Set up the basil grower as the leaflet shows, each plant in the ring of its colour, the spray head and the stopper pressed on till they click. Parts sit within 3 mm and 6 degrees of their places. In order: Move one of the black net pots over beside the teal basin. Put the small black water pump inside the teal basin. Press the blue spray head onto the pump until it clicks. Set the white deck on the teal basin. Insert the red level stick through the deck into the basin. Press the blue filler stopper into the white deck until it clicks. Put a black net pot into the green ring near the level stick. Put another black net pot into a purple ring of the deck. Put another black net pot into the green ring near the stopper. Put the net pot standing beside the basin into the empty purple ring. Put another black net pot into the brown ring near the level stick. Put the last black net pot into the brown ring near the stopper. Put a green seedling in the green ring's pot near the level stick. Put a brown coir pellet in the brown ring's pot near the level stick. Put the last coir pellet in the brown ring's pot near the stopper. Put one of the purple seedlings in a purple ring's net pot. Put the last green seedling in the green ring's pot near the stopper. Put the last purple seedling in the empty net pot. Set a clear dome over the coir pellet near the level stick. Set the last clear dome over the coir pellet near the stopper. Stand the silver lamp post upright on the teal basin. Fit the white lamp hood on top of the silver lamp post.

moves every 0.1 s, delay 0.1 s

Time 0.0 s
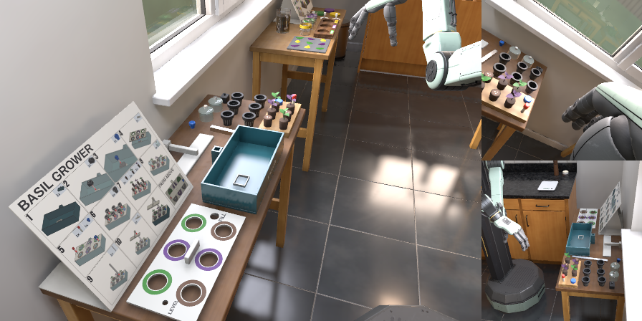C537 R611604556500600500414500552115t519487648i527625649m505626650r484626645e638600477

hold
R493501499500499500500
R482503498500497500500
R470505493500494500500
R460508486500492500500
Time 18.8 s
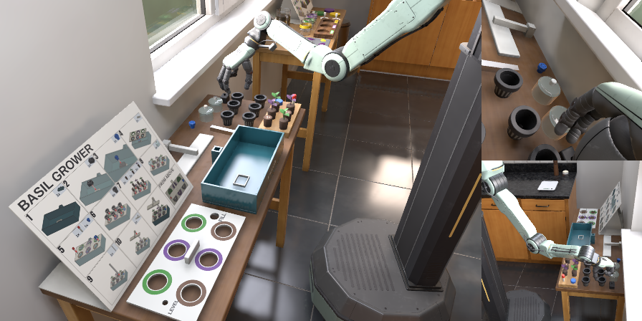C537 R497662585500600500407500464061t520516648i531596650m508597649r487548580e584621541

R501519499
R500514500
R500508500
hold
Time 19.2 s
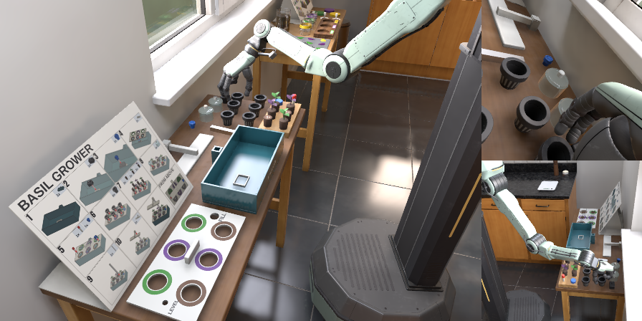C537 R498670585500600500407500464061t520516648i531596650m508597649r487548580e585622540

hold
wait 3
R499500499
hold
hold
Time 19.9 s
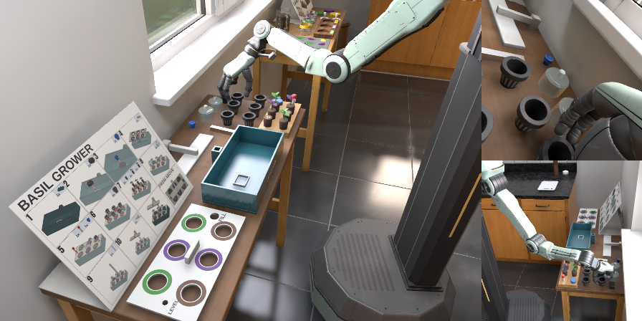C537 R497670584500600500407500464061t520516648i531596650m508597649r487548580e585622540

hold
Rt500503500i500497500m500497500
Rt500505500i500495500m500496500
Rt500505500i500495500m500496500
Rt500504500i500495500m500496500
Rt500504500i500495500m500496500
Ri500495500m500496500
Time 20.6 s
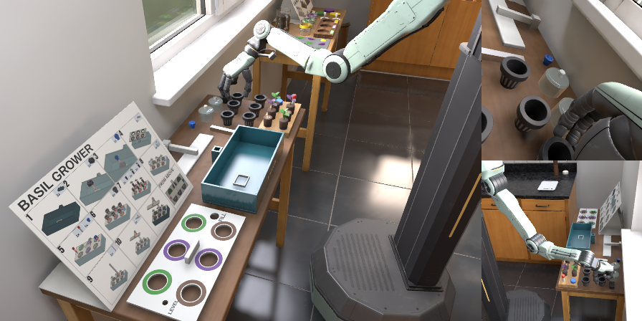C537 R497670584500600500407500464051t520521648i531591650m508592649r487548580e585622540

Rt500503500i500495500m500496500
Rt500499500i500501500m500496500
Ri500501500m500496500
Rt500499500m500496501
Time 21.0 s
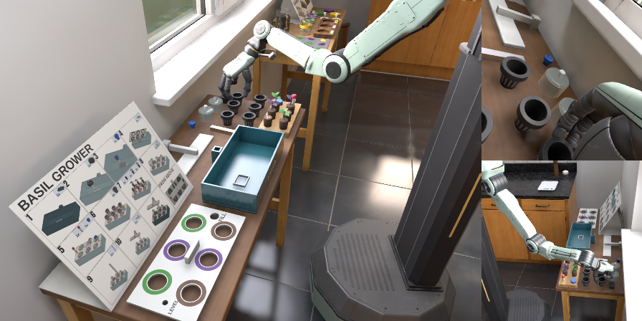C537 R497670584500600500407500464045t520522649i531587650m508587649r487548580e585622540

Rm500496500
Rt500503500i500499500m500501500r500500499
Rt500507499i500497499m500499499r500500498
Rt500511499i499495499m500498499r500500496
R500495498i499495499m500495498
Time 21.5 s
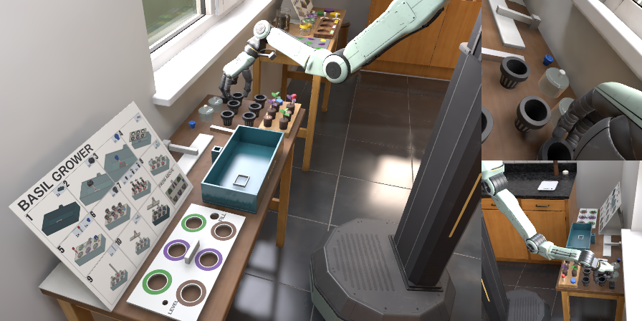C537 R497670584500600500407500464044t520523648i531587650m508585650r487548579e585622540

R499485495500499500500t501509499i499495500m500494499r500500496
R497474491500497500500t501509499i500494500r500500497
R495463486500496499500r500500497
R494461478500495499500i500495499r500500497
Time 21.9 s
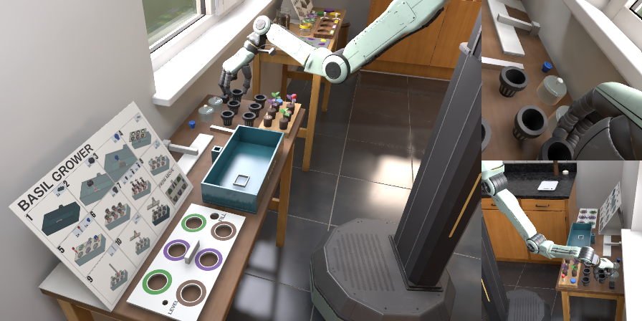C537 R497664582500600500407500462042t520524649i530586650m508584650r487548575e584622540

R493468467499494500500
R493479457499493500500t501510498r500501497
R493491451500493500500
R493501449499493499500r500501497
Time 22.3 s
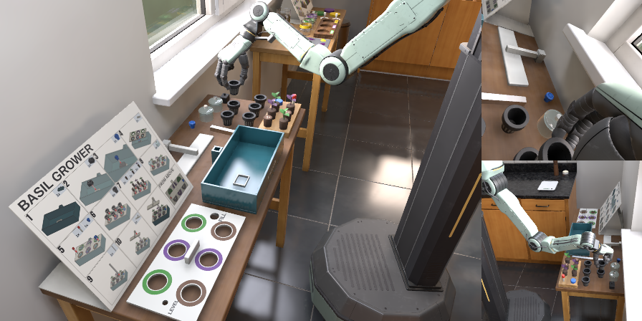C537 R494650571500600500411500455042t520524649i531585650m508584650r487548572e581622535

R494508449499494499500
R494510450499494500500m500495498r500501498
R495513450499493500500
R495515450500494500500
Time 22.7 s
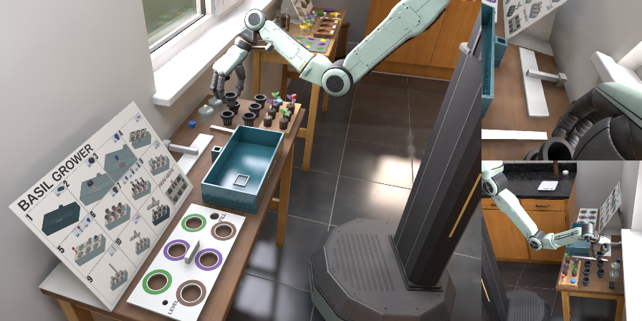C537 R491651548500600501415501447041t520524648i531585650m508584650r487550569e581627525

R495517451500494500500r500502499
R496518455499494501500
R497520463499495501500
R497520474499496500500
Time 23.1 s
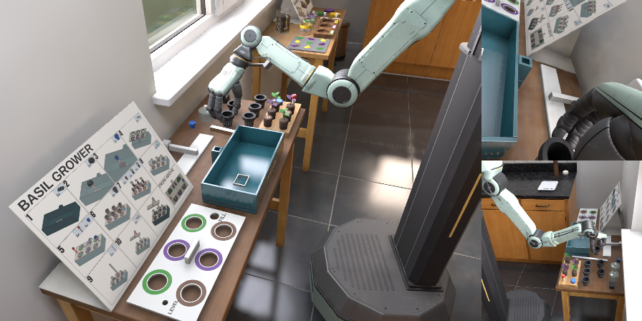C537 R489659524500600501422501438041t520524648i531585650m508584650r487552567e584631515

R499518487499497500500
R500512496
R500505500
R500501500
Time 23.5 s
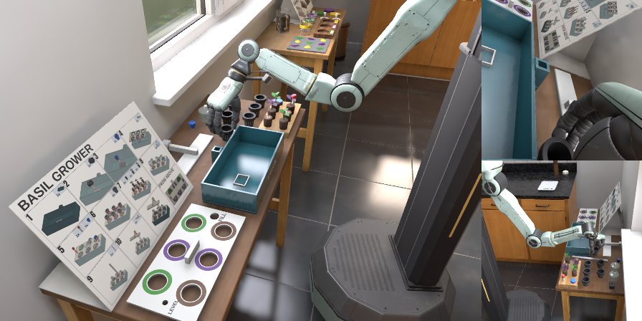C537 R488667516500600500425500434041t520524648i531585650m508584650r487552567e585632512

hold
hold
R499503499500499500500
R499506500499498501500
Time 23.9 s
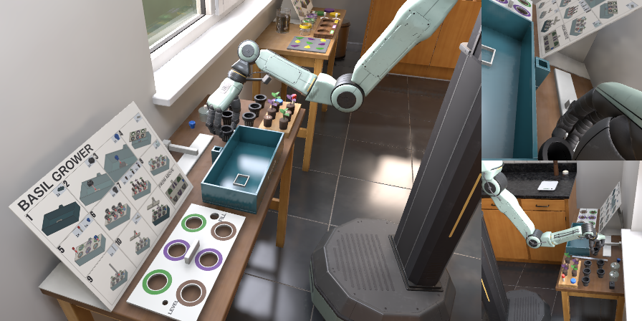C537 R488668516500600500425500434041t520524648i531585650m508584650r487552567e585632512

R499506500
R500505500
hold
R500501500
